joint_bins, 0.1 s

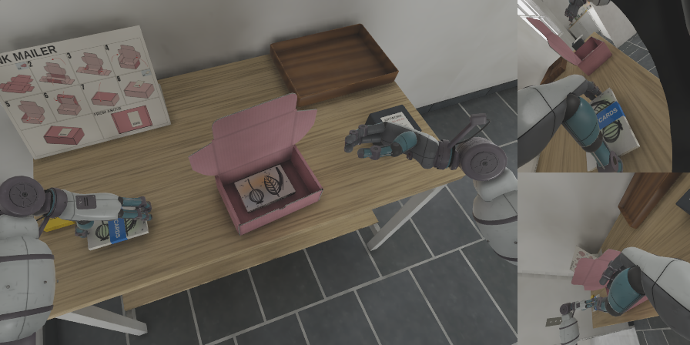R joints 33 45 4 119 97 -53 74, 644 -221 1054, 2 100 8, 89 2 -45, 30, tips 21 33 153, 30 83 154, 6 84 154. L joints 67 46 -25 81 89 -92 -75, 742 372 842, 7 -2 -100, 0 100 -2, 119, tips 22 25 145, 30 -138 149, 6 -138 151. Torso joints 421. Base. Camera 329 132 1658, 47 -17 -87, -33 -94 1

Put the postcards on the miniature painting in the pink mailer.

128 128 128 128 128 128 128 66 128 128 128 128 128 128 128 128 128 128 128 128 128 128 128 128 255 128 128 128 128 128 128 128 128 128 128 128 128 128
